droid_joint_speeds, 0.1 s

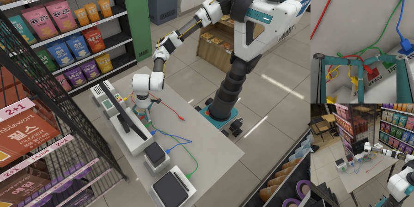R joints 56 23 -59 86 52 -98 29, 650 -115 19, 6 0 -100, 93 35 5, 0, tips 0 -5 167, 7 5 168, -6 -2 166. Torso joints 339. Base. Camera 831 341 801, -30 -52 -80, -82 56 -6

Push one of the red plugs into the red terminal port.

[-0.13, 0.15, -0.03, 0.37, -0.27, 0.19, 0.11, 0.96, 0.000, 0.018, -0.020, -0.030, -0.013, -0.021, 0.031, -0.014, -0.020, 0.000, 0.000, 0.000, 0.00]
